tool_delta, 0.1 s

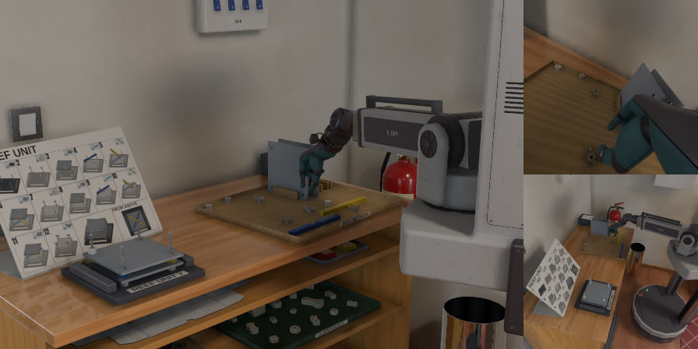R 124 547 1953, -15 99 -8, -50 -1 87, 12, tips 15 26 122, 15 69 123, 7 37 87, -9 32 79, -18 32 70. Base. Camera 627, 0 25 97, 100 1 0

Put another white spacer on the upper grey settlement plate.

R450505501499499508499t500500499i500500500m500500500r500500499l500500500 B500500500
